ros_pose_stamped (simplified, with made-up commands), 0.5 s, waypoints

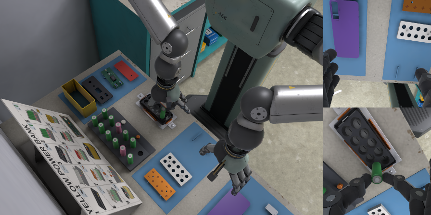R 439 -7 78, 0 2 -100, -84 54 1, 14, tips 0 -17 145, 23 85 143, 0 15 147, -23 85 143. L 490 279 155, 0 0 -100, -1 -100 0, 123, tips 0 71 145, 23 -69 147, 0 -69 147, -23 -69 147. Base. Camera 853 336 968, -40 -34 -85, -72 69 6
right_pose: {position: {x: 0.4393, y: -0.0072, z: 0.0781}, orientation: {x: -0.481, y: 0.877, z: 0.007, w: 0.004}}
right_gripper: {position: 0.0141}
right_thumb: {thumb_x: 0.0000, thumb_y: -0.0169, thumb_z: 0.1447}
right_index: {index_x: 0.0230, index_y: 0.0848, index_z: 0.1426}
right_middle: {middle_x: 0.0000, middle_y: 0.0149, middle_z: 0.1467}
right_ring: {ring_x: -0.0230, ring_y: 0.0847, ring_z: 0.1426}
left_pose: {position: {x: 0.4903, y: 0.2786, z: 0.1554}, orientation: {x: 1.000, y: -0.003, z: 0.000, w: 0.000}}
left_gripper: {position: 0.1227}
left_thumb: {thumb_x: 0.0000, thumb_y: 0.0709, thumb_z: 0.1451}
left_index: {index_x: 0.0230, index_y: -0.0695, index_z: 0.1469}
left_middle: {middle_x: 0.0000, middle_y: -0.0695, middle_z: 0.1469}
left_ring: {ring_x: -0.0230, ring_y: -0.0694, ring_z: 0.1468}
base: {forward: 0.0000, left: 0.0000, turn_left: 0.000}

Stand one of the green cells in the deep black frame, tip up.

right_pose: {position: {x: 0.4400, y: -0.0070, z: 0.0805}, orientation: {x: -0.481, y: 0.877, z: 0.008, w: 0.004}}
right_gripper: {position: 0.0237}
right_thumb: {thumb_x: 0.0000, thumb_y: -0.0229, thumb_z: 0.1448}
right_index: {index_x: 0.0230, index_y: 0.0896, index_z: 0.1398}
right_middle: {middle_x: 0.0000, middle_y: 0.0210, middle_z: 0.1465}
right_ring: {ring_x: -0.0230, ring_y: 0.0896, ring_z: 0.1398}
left_pose: {position: {x: 0.4899, y: 0.2783, z: 0.1557}, orientation: {x: 1.000, y: -0.002, z: 0.001, w: -0.001}}
left_gripper: {position: 0.1222}
left_thumb: {thumb_x: 0.0000, thumb_y: 0.0707, thumb_z: 0.1452}
base: {forward: 0.0000, left: 0.0002, turn_left: 0.000}
